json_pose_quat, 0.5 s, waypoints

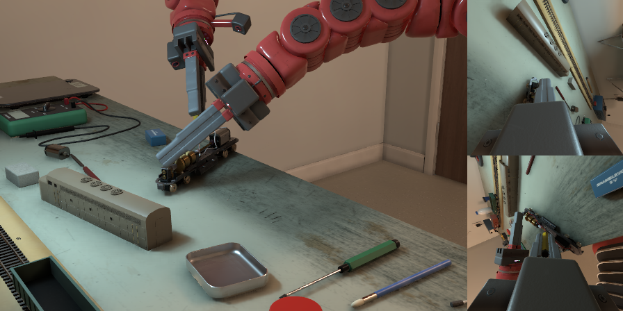R 549 -280 922, 39 64 -66, -61 -35 -71, 10. L 655 -185 899, 79 -22 -57, 43 -45 78, 0. Camera 991 447 1140, -54 -78 -32, -82 58 -3
{"right": {"position": [0.549, -0.280, 0.922], "rotation": [0.410, -0.822, 0.393, -0.043], "gripper": 0.010}, "left": {"position": [0.655, -0.185, 0.899], "rotation": [0.321, 0.782, 0.416, 0.337], "gripper": 0.000}}

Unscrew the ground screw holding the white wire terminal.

{"right": {"position": [0.551, -0.279, 0.924], "rotation": [0.416, -0.818, 0.395, -0.045], "gripper": 0.001}, "left": {"position": [0.654, -0.185, 0.897], "rotation": [0.320, 0.782, 0.421, 0.330]}}
